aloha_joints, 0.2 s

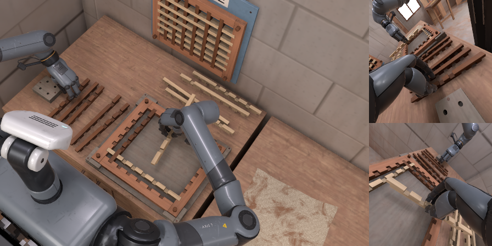R joints 50 45 -55 105 88 -66 -40, 501 -15 960, 0 -3 -100, -15 99 -3, 7, tips 16 35 123, 25 58 125, 6 59 124, -14 42 56. L joints 11 88 -31 99 127 -66 -92, 421 390 916, 0 -5 -100, -1 100 -5, 18, tips 16 -29 124, 25 -64 125, 6 -64 125, -13 -40 66. Torso joints 737. Base. Camera -75 -387 2264, 43 24 -87, 59 -81 7
[0.196, 1.527, -0.537, 1.734, 2.224, -1.145, -1.598, 0.19, 0.016, -0.029, 0.124, 0.025, -0.064, 0.125, 0.006, -0.064, 0.125, -0.013, -0.040, 0.066, 0.865, 0.784, -0.963, 1.838, 1.536, -1.152, -0.698, 0.08, 0.016, 0.035, 0.123, 0.025, 0.058, 0.125, 0.006, 0.059, 0.124, -0.014, 0.042, 0.056, 0.737, 0.000, 0.000, 0.000]

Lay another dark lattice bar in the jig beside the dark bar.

[0.196, 1.528, -0.537, 1.734, 2.225, -1.145, -1.599, 0.18, 0.016, -0.030, 0.124, 0.025, -0.064, 0.125, 0.006, -0.064, 0.124, -0.013, -0.040, 0.066, 0.881, 0.777, -0.964, 1.834, 1.604, -1.228, -0.844, 0.00, 0.023, 0.071, 0.104, 0.022, 0.037, 0.116, 0.006, 0.043, 0.115, -0.013, 0.042, 0.057, 0.737, 0.000, 0.000, 0.000]
